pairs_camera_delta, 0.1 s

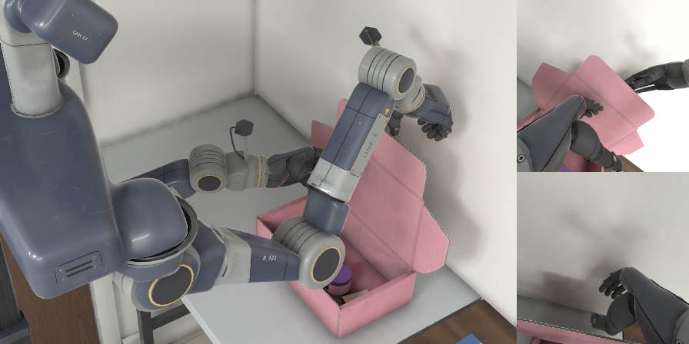R 267 -82 1450, -13 52 85, 93 -24 29, 42, tips 15 18 124, 21 75 125, 4 75 125, -12 76 122, -27 78 109. L 146 20 1458, 85 46 -27, -50 52 -69, 94, tips 15 7 124, 21 -101 126, 4 -101 125, -13 -102 122, -28 -101 104. Base. Camera 1183, 1 -77 -64

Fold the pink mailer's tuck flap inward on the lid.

R: position x=-2 y=+0 z=+1 grip=+4 thumb thumb_x=+0 thumb_y=-3 thumb_z=+0 index index_x=+0 index_y=+3 index_z=+0 middle middle_x=+0 middle_y=+2 middle_z=+0 ring ring_x=+0 ring_y=+2 ring_z=+0 little little_x=+0 little_y=+2 little_z=+0 | L: position x=+2 y=+1 z=+0 rotation rx=+0.0 ry=+0.3 rz=-0.3 grip=-1 thumb thumb_x=+0 thumb_y=+0 thumb_z=+0 index index_x=+0 index_y=+1 index_z=+0 middle middle_x=+0 middle_y=+0 middle_z=+0 ring ring_x=+0 ring_y=+0 ring_z=+0 little little_x=+0 little_y=+0 little_z=+0 | base forward=+0 left=+0 turn_left=+0.0
